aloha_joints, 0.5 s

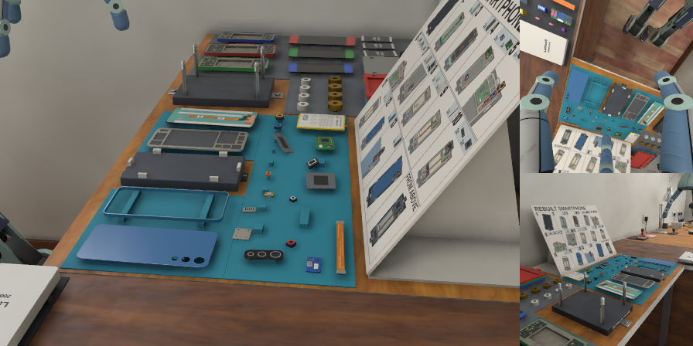R joints 23 10 108 4 53 -115, 393 -167 235, 0 0 -100, 0 100 0, 142, tips 0 -82 147, 71 41 147, -71 41 147. Torso joints 242. Base. Camera 790 -744 399, -22 85 -47, 97 25 0
[0.399, 0.182, 1.882, 0.078, 0.928, -2.012, 1.00, 0.000, -0.082, 0.147, 0.071, 0.041, 0.147, -0.071, 0.041, 0.147, 0.242, 0.000, 0.000, 0.000]

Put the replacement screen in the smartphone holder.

[0.399, 0.176, 1.888, 0.079, 0.927, -2.013, 1.00, 0.000, -0.082, 0.147, 0.071, 0.041, 0.147, -0.071, 0.041, 0.147, 0.242, 0.111, -0.051, 0.113]
